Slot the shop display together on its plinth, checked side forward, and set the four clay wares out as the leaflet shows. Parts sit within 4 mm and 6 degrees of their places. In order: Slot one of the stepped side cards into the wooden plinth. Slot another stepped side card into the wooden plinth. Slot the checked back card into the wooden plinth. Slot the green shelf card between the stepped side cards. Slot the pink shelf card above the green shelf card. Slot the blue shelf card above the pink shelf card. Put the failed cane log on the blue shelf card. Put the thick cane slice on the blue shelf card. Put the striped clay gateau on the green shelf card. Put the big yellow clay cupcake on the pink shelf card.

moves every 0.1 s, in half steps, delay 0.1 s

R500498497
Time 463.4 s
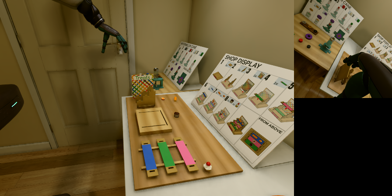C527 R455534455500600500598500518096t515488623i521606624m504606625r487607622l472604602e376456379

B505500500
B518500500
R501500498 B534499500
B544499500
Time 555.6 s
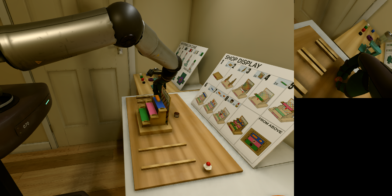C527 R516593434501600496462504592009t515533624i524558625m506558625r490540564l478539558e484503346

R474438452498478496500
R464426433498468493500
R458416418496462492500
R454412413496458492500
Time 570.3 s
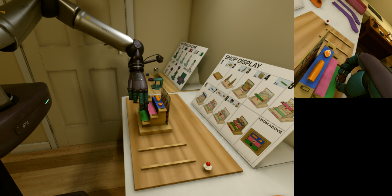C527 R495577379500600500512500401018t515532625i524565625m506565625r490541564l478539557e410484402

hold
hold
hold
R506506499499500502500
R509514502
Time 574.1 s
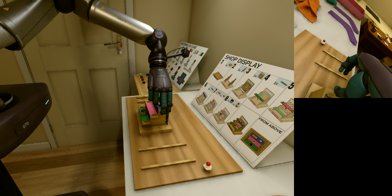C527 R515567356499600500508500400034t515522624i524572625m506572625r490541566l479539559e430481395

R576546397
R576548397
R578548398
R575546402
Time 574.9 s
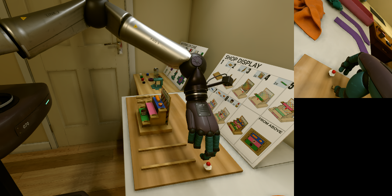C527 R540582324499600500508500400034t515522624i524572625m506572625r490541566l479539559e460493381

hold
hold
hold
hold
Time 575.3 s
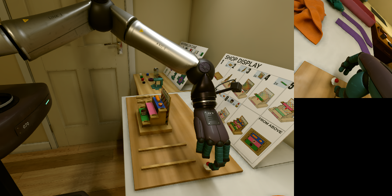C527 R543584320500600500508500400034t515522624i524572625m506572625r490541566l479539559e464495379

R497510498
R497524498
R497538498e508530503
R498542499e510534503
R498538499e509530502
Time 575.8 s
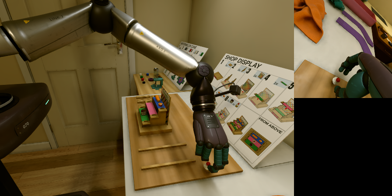C527 R543588320500600500508500400034t515522624i524572625m506572625r490541566l479539559e464497379

R498528499e507522501
R500518497
hold
hold
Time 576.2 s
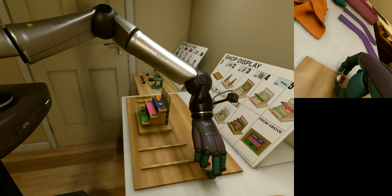C527 R543593320500600500508500400034t515522624i524572625m506572625r490541566l479539559e465501379

hold
hold
Rt500504500i500495500m500495500
hold
Rt500504500i500495500m500495500
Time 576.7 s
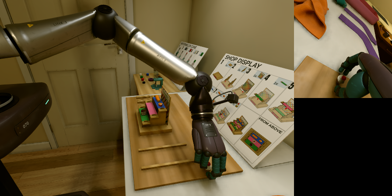C527 R543593320500600500508500400030t515524624i524569625m506569626r490541566l479539559e465501379

Rt500503500i500495500m500495500
Rt500503500i500495500m500495500
Rt500503500i500495500m500495500
Rt500504500i500494500m500494500
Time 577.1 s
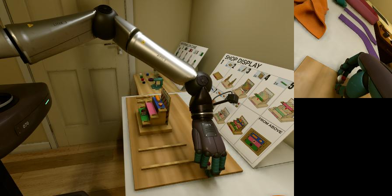C527 R543593320500600500508500400020t515528624i524563626m506563626r490541566l479539559e465501379

Rt500504500i500494500m500494500
Rt500499500i500494500m500500499
Rt500502499i500499499m500499499
Rr500500499l500500499
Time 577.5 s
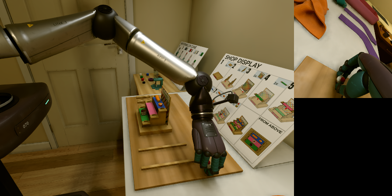C527 R543593320500600500508500400016t515528625i524558626m506560625r490541566l479539559e465501379

Rr500500498
hold
hold
R494486501
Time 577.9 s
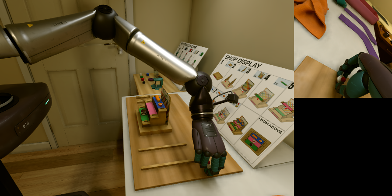C527 R543593320500600500508500400015t515529624i524559625m506560625r490541564l479539558e465501379

R489472504
R468460515
R444452529
R421446542
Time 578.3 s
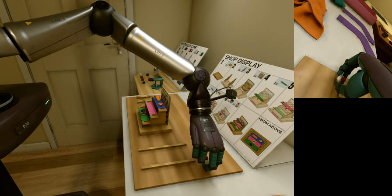C527 R540589322500600500508500400015t515529624i524559625m506560625r490541564l479539558e463498380

R406440551
R399436553
R397436556
R398438557
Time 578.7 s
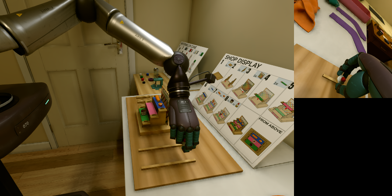C527 R526580330501600500508500400015t515529624i524559625m506560625r490541564l479539558e450488388

R403444561
R414452570
R427462580
R442474592
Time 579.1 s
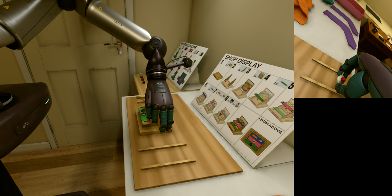C527 R510571341501600500508500400015t515529624i524559625m506560625r490541564l479539558e432479393

R456488603
R471500614e447520525
R480508622e460530525
R487512623e471534523
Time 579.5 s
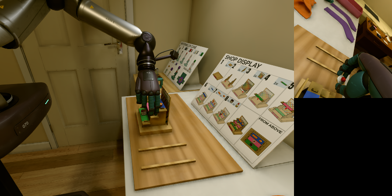C527 R504569359501600499508499400015t515529624i524559625m506560625r490541564l479539558e420478397

R491512615
R494512595
R495508570
R497504539
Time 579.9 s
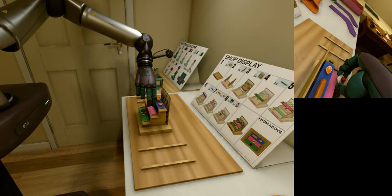C527 R502571377500600499508499400015t515529624i524559625m506560625r490541564l479539558e416483400

hold
R498500503
hold
hold
R503506500501500498500
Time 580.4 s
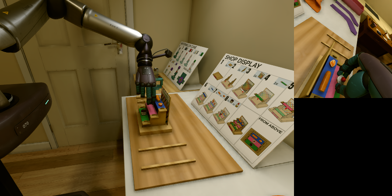C527 R502571381500600500508500400015t515529624i524559625m506560625r490541564l479539558e416485401

R507514501
R508522499
R506524499501500498500
R503520500
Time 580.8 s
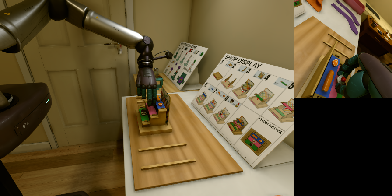C527 R503574381501600500508500400015t515529624i524559625m506560625r490541564l479539558e417486401

R500514500
hold
hold
hold
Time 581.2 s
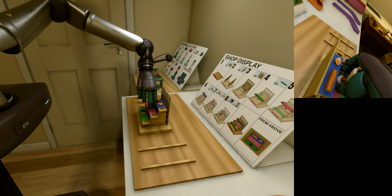C527 R504576381501600500508500400015t515529624i524559625m506560625r490541564l479539558e418487402

Rt501502500l500500499
Rt500501500
Rt500499500i500501500m500501500l500500501
Rt500497500i500504500m500504500l500500501
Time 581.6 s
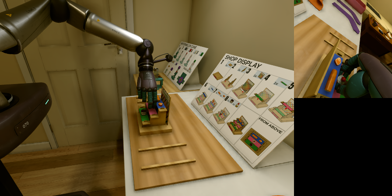C527 R504576381501600500508500400016t515528624i524559625m506560625r490541564l479539557e418487402

Rt500495500i500506500m500506500
Rt500492500i500512500m500512500r500500501
Rt500496500i500509500m500509500r500500502l500500501
hold
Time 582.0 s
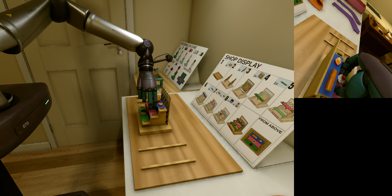C527 R504577381501600500508500400031t515522624i524569625m506569625r490541564l478539558e418487402

hold
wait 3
R498488496t500488500i500512500m500512500
R497476498i500513500
R488456496500496500500t500490500
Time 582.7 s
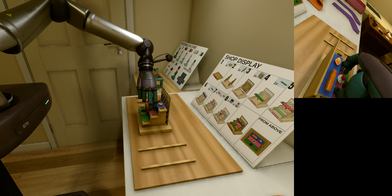C527 R504576381501600500508500400047t515516624i524578625m506579626r490541566l478539559e418487402

R474438494500490500500
R447430489500476500500
R421430483500462500500
R404434480500454500500e374420456
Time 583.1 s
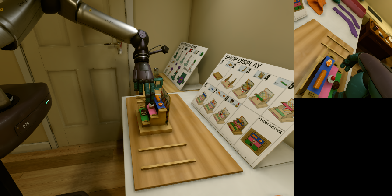C527 R499566380501600500516500401059t515509624i524584625m506584626r490541566l478539559e412481400

R397436479500450500500
R397438479499452502500
R401442480499454502500
R420454482499462502500
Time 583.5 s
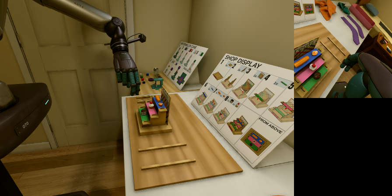C527 R482556378501600501543500410060t515509624i524584625m506584626r490541566l478539559e391467391

R440466486499472502500
R465480490499484502500
hold
hold
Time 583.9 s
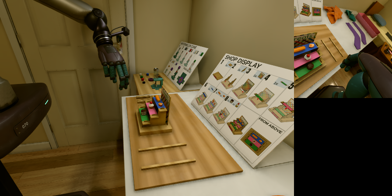C527 R473550376500600500556500417060t515509624i524584625m506584626r490541566l478539559e378458380

hold
hold
hold
hold
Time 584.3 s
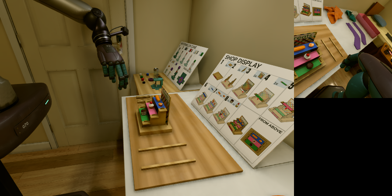C527 R472550376500600500557500418060t515509624i524584625m506584626r490541566l478539559e378458379

hold
hold
hold
hold
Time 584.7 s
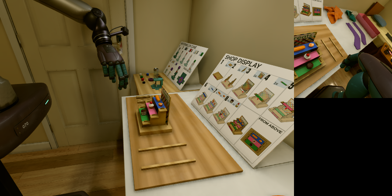C527 R472550376500600500557500417060t515509624i524584625m506584626r490541566l478539559e378458379

done
